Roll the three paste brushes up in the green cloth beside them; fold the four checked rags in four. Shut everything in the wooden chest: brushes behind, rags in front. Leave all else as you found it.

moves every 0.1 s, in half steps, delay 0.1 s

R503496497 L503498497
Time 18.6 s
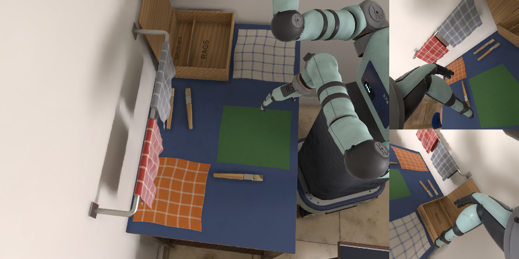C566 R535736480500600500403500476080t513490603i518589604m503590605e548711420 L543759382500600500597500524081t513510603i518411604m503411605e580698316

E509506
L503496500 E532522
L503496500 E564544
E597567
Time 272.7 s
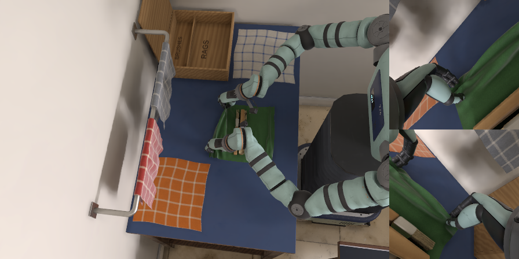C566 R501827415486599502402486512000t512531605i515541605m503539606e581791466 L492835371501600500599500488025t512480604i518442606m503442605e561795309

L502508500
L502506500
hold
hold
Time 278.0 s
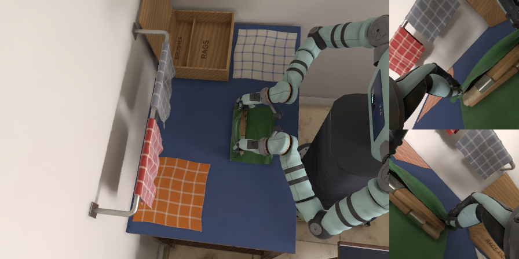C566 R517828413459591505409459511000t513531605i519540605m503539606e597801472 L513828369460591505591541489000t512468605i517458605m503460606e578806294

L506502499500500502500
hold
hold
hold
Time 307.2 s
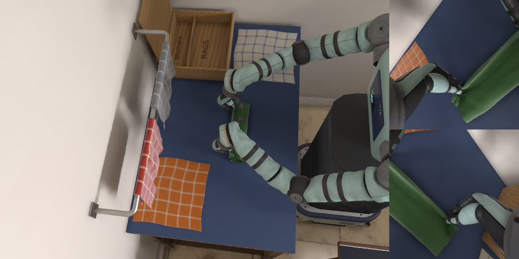C566 R507830415542591495410542511000t514533606i519542606m505540607e575791450 L502830369542591495590458489000t513467606i522460605m503460605e561794321

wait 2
Rt500514495i498494497m499497497 Lt501484495i495506498m501501499
R502498500t499502498i499503500m499505499 Lt500498498i496497500m501493500
Rt499494499i499509500m499511499 Lt500507499i497490500m500488500
Rt499492499i500509500m499511500 Lt502507498i499487501m500489500
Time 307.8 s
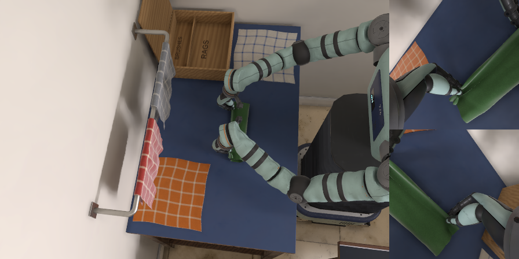C566 R507830415542591495410542511000t513533605i518546606m504545605e575791450 L502830369542591495590458489000t511468605i519457606m503454605e561794321

Rt500492499i500508499m499508499 Lt502507498i499485500
Rt500496500i500503500m499503500 Lt500503499i499494499m500498500
Rt500499500 Li499500499
R502496500i500499500
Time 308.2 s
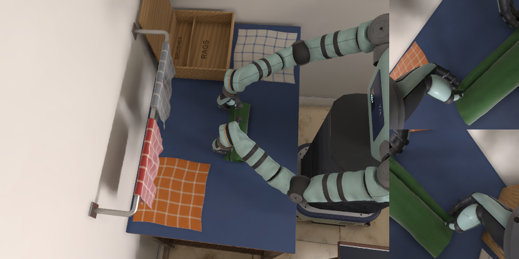C566 R507830415542591495410542511014t513526605i518553606m503553605e575791450 L502830369542591495590458489015t513474604i517446605m503448605e561794321

R500496500 L500496500
hold
R498498498 L498498498
R498498498 L498498498
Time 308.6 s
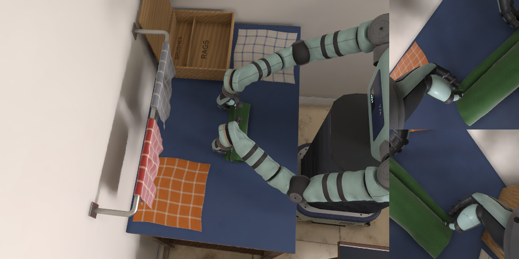C566 R507830415542591495410542511013t513526605i518552605m503553605e574791450 L502830369542591495590458489014t512474604i517448605m503448605e560794321

R498496500 L498498500
R498498500 L498498500
R498500500 L498498500
R496500501 L498500500
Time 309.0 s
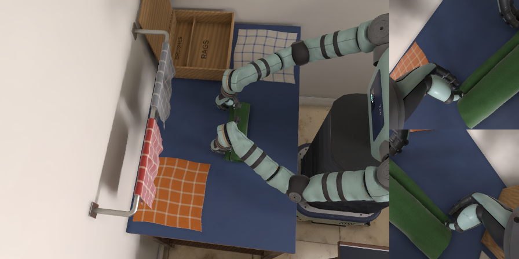C566 R506830415542591495410542511013t513526605i518552605m503553605e574790449 L500830369542591495590458489014t512474604i517448605m503448605e560793322

R496500501500500502500 L496500501500500502500
R494500501501500504500 L494500501501500506500
R494502501501500508500 L494502501501500508500
R496504501501500510500 L496504501501500508500
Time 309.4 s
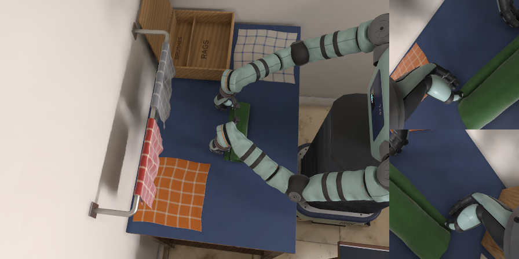C566 R504831415539592495409539511013t513526605i518552605m503553605e574790449 L499831369539592495591461489014t512474604i517448605m503448605e560793322

R498508502501500510500 L498506500501500510500
R498508500501500510500 L498508500502500512500
R494506499502500512500 L494508501502500512500
R492504501502500512500 L490504501503500510500
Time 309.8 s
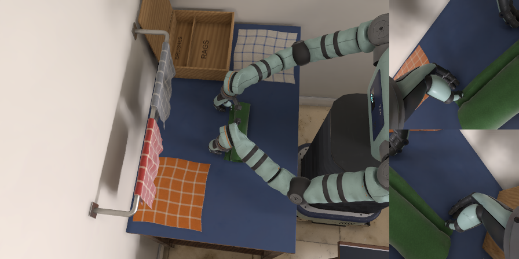C566 R502834415532595496406532511013t513526605i518552605m503553605e575792450 L497834370531595496594468488014t512474604i517448605m503448605e561794320

R488500502501500510500 L488500502503500510500
R486498502501500508500 L486498500501500510500
R486490502501500508500 L486490500501500508500
R488482502501500510500 L490482501501500508500
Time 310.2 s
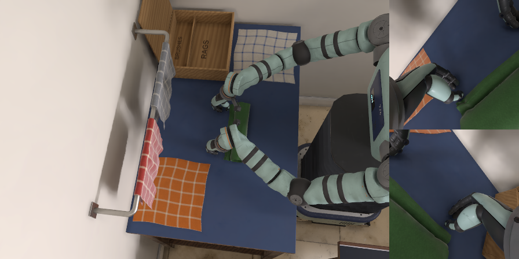C566 R498834416525597497404526512013t513526605i518552605m503553605e575792451 L493834370525597498596475488014t512474604i517448605m503448605e561794319

R492474501500500512500 L494474501501500510500
R498466502501500510500 L496466501502500512500
R500464500501500510500 L498462500501500510500
R498466498501500510500 L500466500501500508500
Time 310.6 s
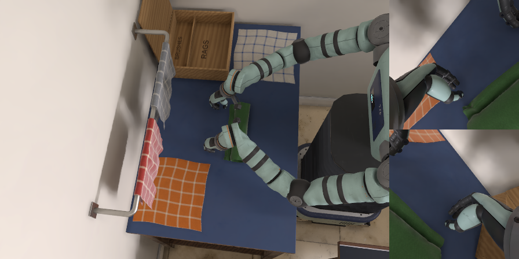C566 R497828416517598498402517512013t513526605i518552605m503553605e575791452 L492827370518598498598482488014t512474604i517448605m503448605e560794318

R500474500501500506500 L500474500501500508500
R500482500501500504500 L500482500
R502490500 L502490500500500502500
R502494500
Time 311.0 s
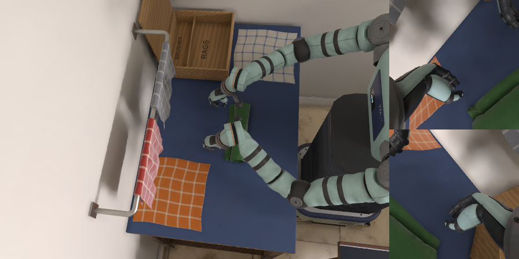C566 R496824416514599498402514512013t513526605i518552605m503553605e575791453 L491824370514599499598486488014t512474604i517448605m503448605e560794317

hold
hold
R504496499t500497500i500503500m500502500 L503494494501502504500t500504500i500496500m500496500
R506494499500500502500t500492500i500508500m500508500 L505490489501506508500t500508500i500492500m500491500
R508490497t500487500i500513500m500513500 L508488481504512512500m500492500
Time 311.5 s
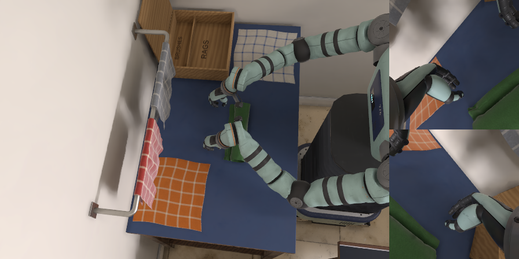C566 R496824416514599498402514512016t512525605i518554605m503554605e576791453 L491823370512599499598488486018t512476604i517446605m503446605e561795315

R509488495501500504500t500483500i500517500m500516500 L511484474506516515500
R511488493t500482500i500518500m500518500 L512482470507518519500
R513486492501500504500t500484500i500515500m500515500 L514482468507520519500
R513486492501500504500 L514482468507520519500
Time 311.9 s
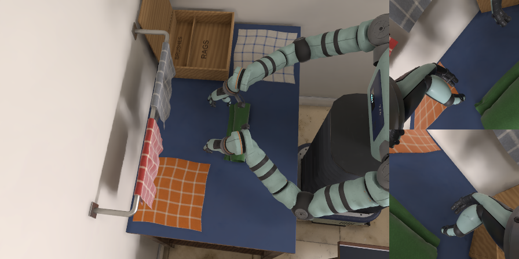C566 R498822415511599499401511512054t512506605i518574606m503573606e577792454 L493820364499600502596502474030t512482604i517440605m503439605e566798304

R513488492501500504500 L512484468507522519500
R513492488 L514488470506522517500
R514492486500500502500 L515492474508524513500
R516494484501500504500 L513498476509526511500
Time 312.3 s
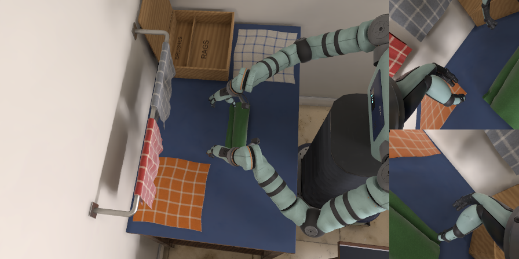C566 R500820413509600499401509512068t512499605i518579605m503580606e578794454 L495818358486599508589516458030t512482604i517440605m503439605e571800291

R518494484 L515500476509526511500
R518494484500500502500 L515500478509526511500
R518496484 L515500478509528509500
R518496482500500502500 L515500478509528509500
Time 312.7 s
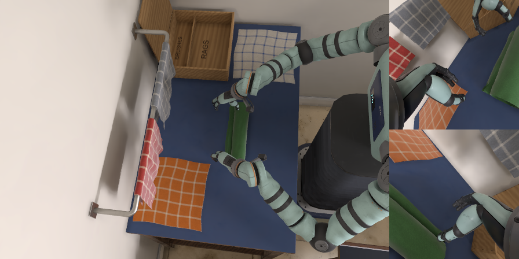C566 R504819409506600499401506512068t512499605i518580605m503580606e579796453 L498818353480596518577527442030t512482604i517440605m503439605e577798280

R516494482 L515500478509526509500
R516494484500500502500 L515500478509526509500
R518496484 L515500478509528511500
R518496484500500502500 L514502480507528509500
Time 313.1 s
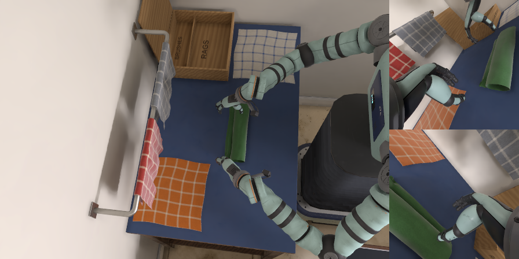C566 R507819405505600500401505512068t512499605i518580605m503580606e581798451 L501819348478593529562536430030t512482604i517440605m503439605e581795272

R516498484500500502500 L514504482507528507500
R514500484500500502500 L512506486507528505500
R514500484500500502500 L513508488504528503500
R512502484500500502500 L513510490502530502500
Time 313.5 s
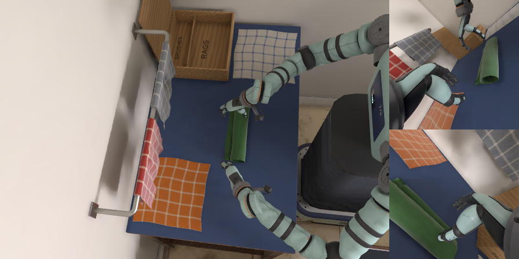C566 R510819401503600500401503512068t512499605i518580605m503580606e582799449 L504820344480590538544543421030t512482604i517440605m503439605e582793269

R512504484 L513512492502530502500
R512504484500500502500e500500498 L513512494504530501500
R512502484 L511510494502530500500
R510502487498500502500 L511510494502530500500
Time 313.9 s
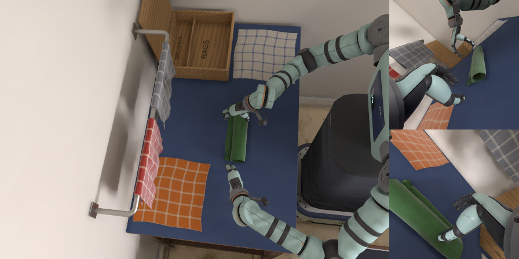C566 R512821397502600500401502512068t512499605i518580605m503580606e582800447 L506824342488589544524545414030t512482604i517440605m503439605e580794272

R510504487498500502500 L513512494502530500500
R512502484500500502500 L511510493502528502500
R512502486 L509508493502526502500
R509502491 L508506497500520500500
